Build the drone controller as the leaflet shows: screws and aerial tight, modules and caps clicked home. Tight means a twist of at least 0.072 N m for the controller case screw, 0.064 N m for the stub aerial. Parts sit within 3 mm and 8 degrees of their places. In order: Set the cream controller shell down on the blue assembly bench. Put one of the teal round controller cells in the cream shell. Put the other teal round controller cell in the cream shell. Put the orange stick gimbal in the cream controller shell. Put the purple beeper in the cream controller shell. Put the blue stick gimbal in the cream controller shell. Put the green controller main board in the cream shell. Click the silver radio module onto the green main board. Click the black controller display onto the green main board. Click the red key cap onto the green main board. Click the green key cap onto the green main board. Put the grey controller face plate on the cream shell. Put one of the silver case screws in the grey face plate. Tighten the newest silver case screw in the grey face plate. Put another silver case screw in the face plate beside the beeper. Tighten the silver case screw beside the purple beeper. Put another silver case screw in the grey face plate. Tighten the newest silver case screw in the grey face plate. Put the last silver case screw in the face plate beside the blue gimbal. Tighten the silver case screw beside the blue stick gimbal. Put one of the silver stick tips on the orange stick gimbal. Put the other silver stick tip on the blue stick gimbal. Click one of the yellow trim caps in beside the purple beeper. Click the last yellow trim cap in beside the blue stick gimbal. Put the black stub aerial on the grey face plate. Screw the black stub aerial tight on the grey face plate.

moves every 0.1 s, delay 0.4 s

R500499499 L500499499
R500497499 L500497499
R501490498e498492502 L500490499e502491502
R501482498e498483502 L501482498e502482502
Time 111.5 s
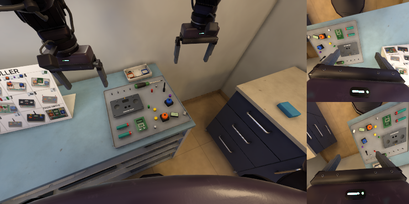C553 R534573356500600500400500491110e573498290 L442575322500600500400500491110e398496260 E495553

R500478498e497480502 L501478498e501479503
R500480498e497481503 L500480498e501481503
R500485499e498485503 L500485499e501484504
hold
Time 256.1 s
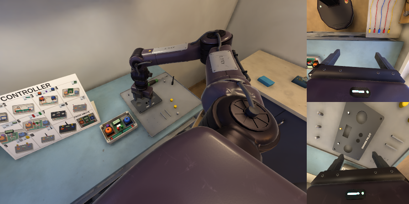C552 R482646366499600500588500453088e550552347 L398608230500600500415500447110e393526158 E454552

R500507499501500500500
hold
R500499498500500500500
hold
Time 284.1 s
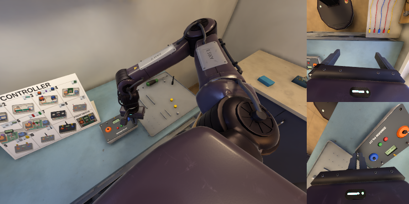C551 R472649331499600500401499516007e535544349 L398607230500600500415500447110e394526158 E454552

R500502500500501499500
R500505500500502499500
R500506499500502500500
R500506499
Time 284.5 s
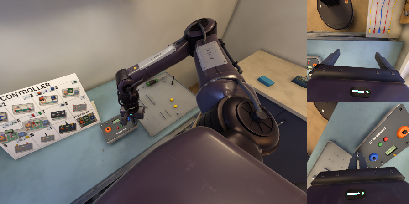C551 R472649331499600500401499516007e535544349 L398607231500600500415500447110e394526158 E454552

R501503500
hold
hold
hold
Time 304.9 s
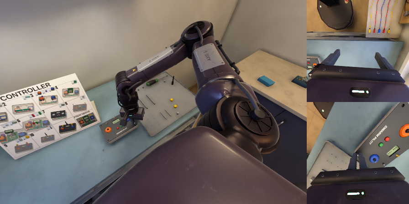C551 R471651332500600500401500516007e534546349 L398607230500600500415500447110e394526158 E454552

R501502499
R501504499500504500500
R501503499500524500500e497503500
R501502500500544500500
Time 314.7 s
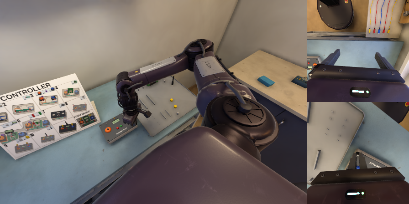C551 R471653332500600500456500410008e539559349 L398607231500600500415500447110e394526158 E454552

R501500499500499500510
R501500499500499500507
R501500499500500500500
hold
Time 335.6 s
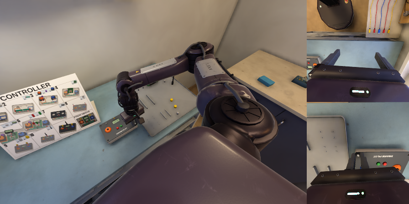C551 R471653332500600499424500435015e539561349 L398607231500600500415500447110e394526158 E454552

R494498553500456500500
R494500553500455500500
R493499553501455501500
R493499552501455501500e476491500
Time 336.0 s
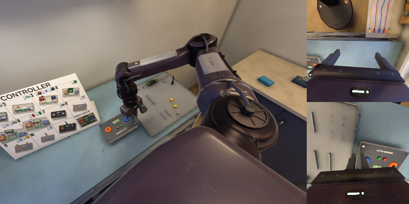C551 R470647342500600499445500416015e539554349 L398607231500600500415500447110e393526159 E454552

R493499552500455500500
R493499553501454500500
R494502551501456501500
R495508543501463501500
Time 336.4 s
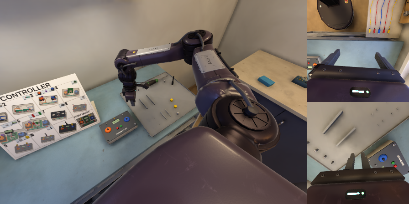C552 R467647366500600499510499400020e534552349 L398607230500600500415500447110e394526158 E454552

R496514532501472500500
R498514517501484500500
R500511505501494500500
R502507500
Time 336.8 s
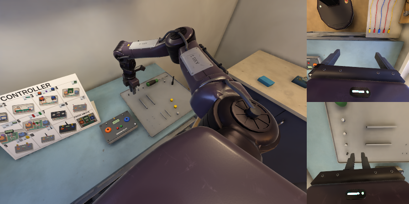C552 R463648389500600499570499429020e519550348 L398608230500600500415500447110e394526158 E454552

hold
R502500498500500500500
hold
hold
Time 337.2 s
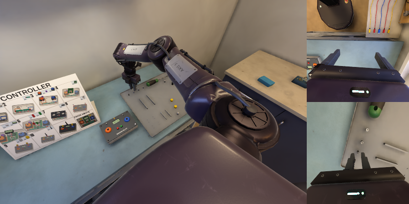C552 R462653399500600499587499451020e507556344 L398608230500600500415500447110e394526158 E454552

hold
hold
R502499498
R503499497
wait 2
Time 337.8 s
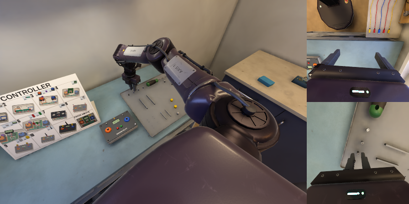C552 R462654399500600499587499451020e506557344 L398608230500600500415500447110e394526158 E454552

hold
R500503497
R499508497
R499508498501500501500
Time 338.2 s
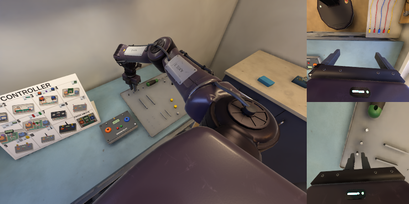C552 R462654398500600500587499451020e507556344 L398608230500600500415500447110e394526158 E454552

R501506499
hold
hold
R501499498500500500480
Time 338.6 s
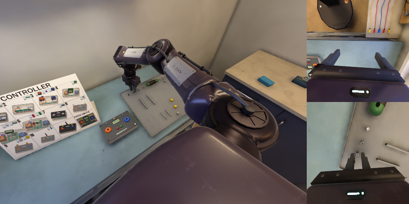C552 R462657398500600500587500451020e506558344 L398608230500600500415500447110e394526158 E454552

hold
hold
R502499499
hold
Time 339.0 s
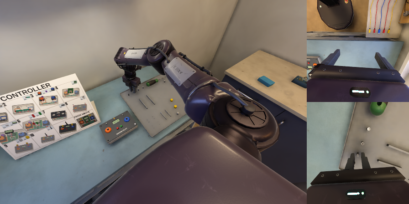C552 R462658398499600500587501451020e507558344 L398608230500600500415500447110e394526158 E454552

hold
hold
hold
hold
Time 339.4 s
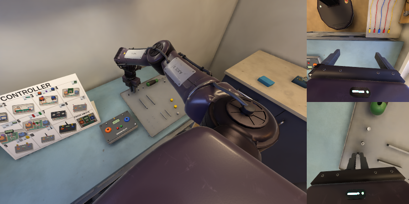C552 R462658398500600500587500451009e507559344 L398608230500600500415500447110e394526158 E454552

hold
R501489498
R500479497500497500500
R497474489500487500500
R493474480500475500500
R488480473500464500500
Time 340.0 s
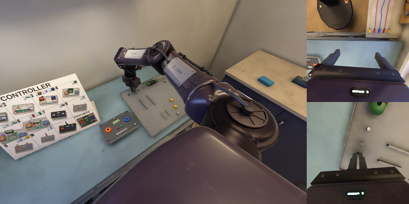C552 R462658398500600500587500451007e507559344 L398608230500600500415500447110e394526158 E454552

R485490468500456500500
R483496466500453500500e496494498
R483498466500453500500e495496498
R483500466500453500500e492497497
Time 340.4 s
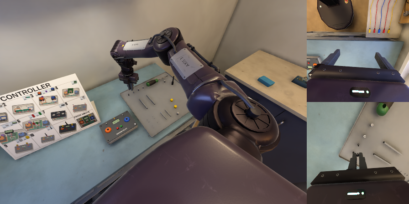C552 R459647392499600500597501477007e512550346 L398608230500600500415500447110e394526158 E454552

R483499466500453500500e491498497
R483498467500453500500
R484500467500453500500
R483500467499453500500e484499494
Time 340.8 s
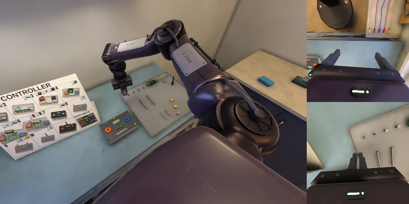C552 R451645378500600500588500547007e512544346 L398607230500600500415500447110e394526158 E454552

R483499467500452500500e485499494
R484499467500452500500e483494492
R483499467500453500500e483497492
R483500466500453500500e481500491
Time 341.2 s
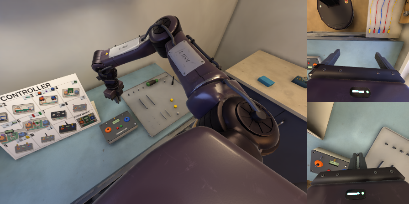C551 R443645363500600500534500594007e508542344 L398608230500600500415500447110e394526158 E454552

R484500467500453500500e478496488
R484499468500453500500e480495488
R484499468500454500500e480500488
R485500471499459500500
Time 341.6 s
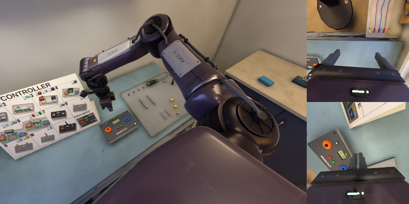C551 R435645348500600500462500592007e502540342 L398607230500600500415500447110e394526158 E454552

R489503476499465500500
R493506485500477501500
R498509493500489501500
R501507498
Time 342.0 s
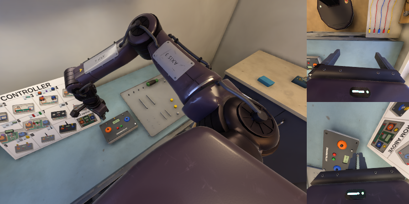C551 R428645336500600500414500552007e494538337 L398607230500600500415500447110e394526158 E454552

hold
R501499500500500500500
hold
hold
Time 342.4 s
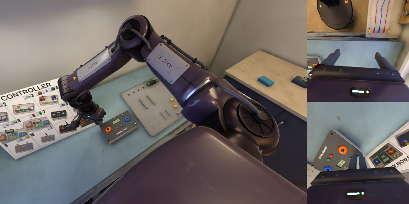C551 R424648329500600500401500516007e489538333 L398608231500600500415500447110e394526158 E454552

hold
hold
hold
hold
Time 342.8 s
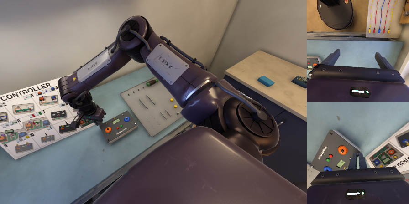C551 R424649328500600500401500516007e488539333 L398607230500600500415500447110e394526158 E454552

hold
R501499501
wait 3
R503503501
R504506502
R503507502
R502506501
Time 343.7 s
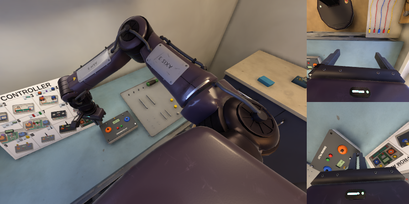C551 R424648329500600500401500516007e488539333 L398607230500600500415500447110e394526158 E454552

hold
hold
hold
R501502500
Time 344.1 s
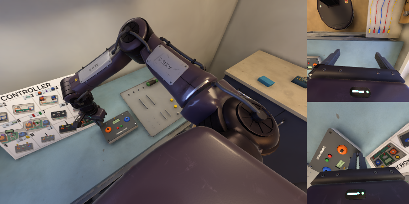C551 R425651329500600500401500516007e488540333 L398607230500600500415500447110e394526158 E454552

R501504500500504500500
R502503500500523500500
R502502499500543500500
R503502499500551500500
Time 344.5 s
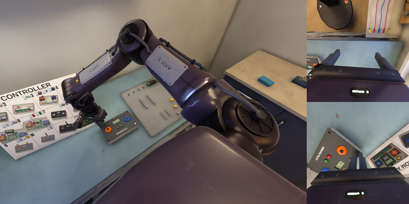C551 R425652329500600500401500516007e488541333 L398607230500600500415500447110e394526158 E454552

R503502499500553500500
R503502499500554500500
R502502498500554500500
R502502498500554500500
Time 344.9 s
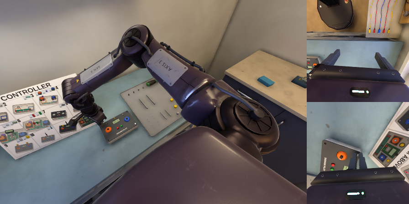C551 R424652329500600500413500548007e489544335 L398607231500600500415500447110e394526158 E454552

R502502498500554500500
R502502498500554500500
R502502498500554501500
R501502498500554501500e499504499
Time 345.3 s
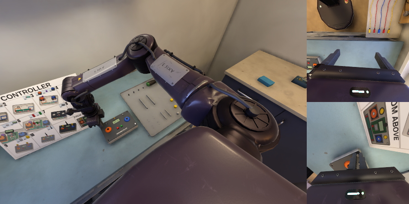C551 R425652329500600500485500599007e491551337 L398607231500600500415500447110e394526158 E454552

R501502498499554500500e498501498
R501502498499554500500e497501498
R501502498499554500500e496500498
R501502499499554500500
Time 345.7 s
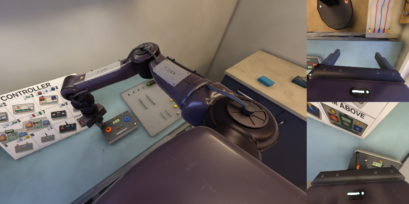C551 R425653329500600500562500578007e493557338 L398608230500600500415500447110e394526158 E454552

R501502499500554500500e499503498
R500502499500554501500e496500498
R500502499500554501500e497500498
R500502499499554501500e498504499
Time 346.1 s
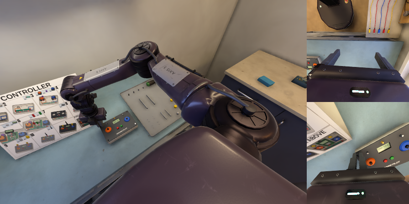C551 R424653329500600500600500507007e493556337 L398607231500600500415500447110e394526158 E454552

R501502500499554500500e497503498
R501501500500554500500e498500498
R501501500500554501500e499502500
R501501500500554501500e497500499
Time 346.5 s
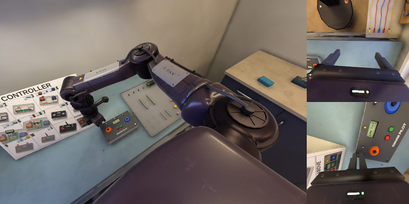C551 R424653329500600501573501432007e492557337 L398608231500600500415500447110e394526158 E454552

R501501500500554500500e499502498
R501501500500554500500e499503498
R502501500500550501500
R501501500500531501500
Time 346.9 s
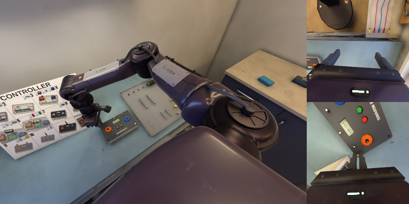C551 R424652329500600501500501400007e492556337 L398607231500600500415500447110e394526158 E454552

hold
hold
hold
R501501500500500500510
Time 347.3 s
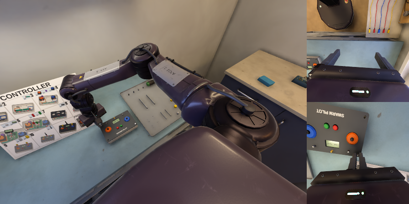C551 R424652329500600501431500427007e493557337 L398607231500600500415500447110e394526158 E454552

R501501500500500500507
hold
hold
hold
hold
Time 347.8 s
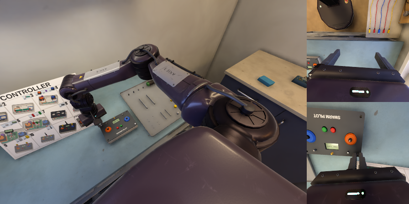C551 R424652329500600501428501430007e493558337 L398607231500600500415500447110e394526158 E454552

R502499499500486500500e497494498
R502499499500463500500
R501498499499449500500
R502499500499445500500e494485497
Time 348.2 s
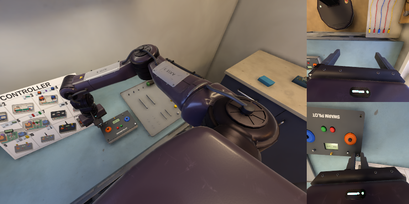C551 R424653329500600501429501430014e493558337 L398607230500600500415500447110e394526158 E454552

R502499500500443501500
R502498500500443501500
R502498500500443500500
R501499500500444500500e492485494
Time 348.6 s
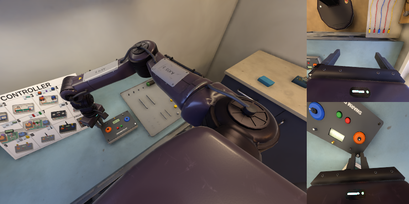C551 R424653329500600500479500402014e492555337 L398607230500600500415500447110e394526158 E454552

R501499499500444500500
R501499499501443500500
R502499499500443500500e497495497
R502499500500444500500e500501500
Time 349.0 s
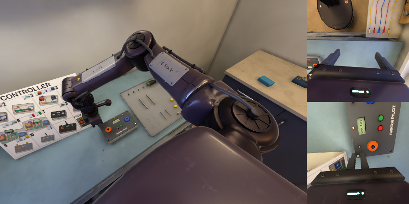C551 R424653329500600500562500421014e490548336 L398607230500600500415500447110e394526158 E454552

R502499500500444500500e500501500
R502499500500443500500e498502499
R501499500500443500500e498502499
R501500500500443501500e499499499
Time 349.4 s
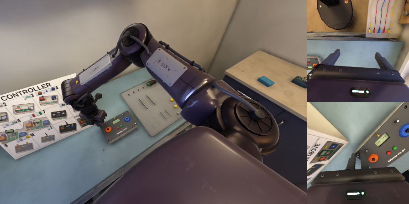C551 R424652329500600500600500497014e488543334 L398608230500600500415500447110e394526158 E454552

R501500500500443500500e499500499
R502499500500444500500e498503499
R502500500500444500500e498503499
R502500500500443500500e498503499
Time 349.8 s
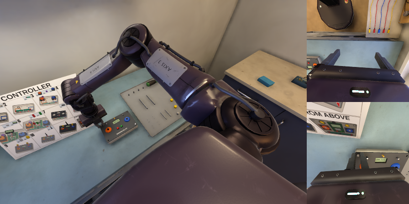C551 R424653329500600500575500567014e488543334 L398608230500600500415500447110e394526158 E454552

R501499500500443500500e499500499
R501499500500444500500e499500499
R502499500500444500500e500502500
R502500500500443500500
